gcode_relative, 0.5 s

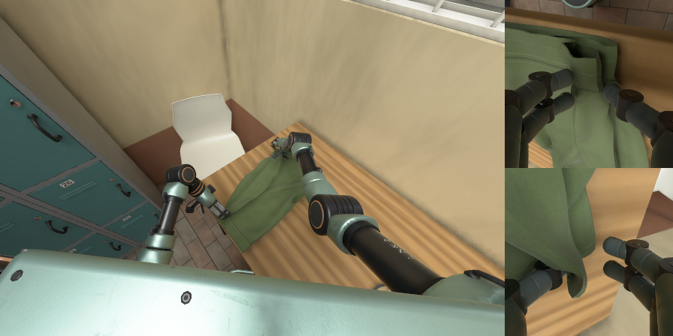R 718 -64 44, 51 22 -83, 51 70 50, 24, tips 0 -21 145, 12 20 147, -12 20 146. L 378 153 43, -12 -48 -87, 68 60 -42, 25, tips 0 22 146, 12 -20 146, -12 -20 147. Base. Camera 125 8 740, 56 6 -83, 10 -99 0

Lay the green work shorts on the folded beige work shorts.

T1 G91 G1 X21.3 Y21.7 Z3.6 A3.6 B-3.8 C0.1 S24.0
T2 G91 G1 X23.2 Y22.0 Z2.7 A5.7 B-4.0 C0.5 S24.6
